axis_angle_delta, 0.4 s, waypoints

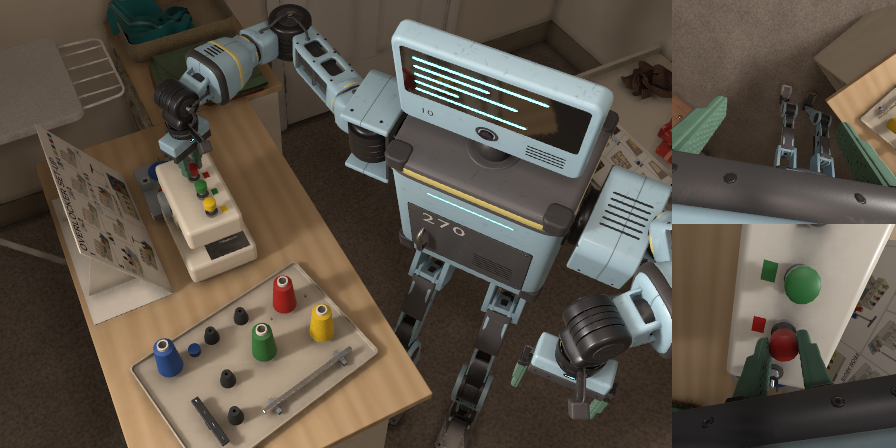R 179 -640 239, 0 -1 -100, 99 -10 0, 27. L 388 254 406, 1 -1 -100, 7 -100 1, 110. Base. Camera 961 176 1430, -54 -30 -79, -50 87 1

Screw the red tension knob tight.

right position: 0.0 0.0 0.0; rotation: 0.01 -0.01 -1.00 48.4; gripper: 1.9
left position: 0.0 0.0 0.0; rotation: 0.05 0.98 -0.19 0.1
base: -0.1 0.0 0.0
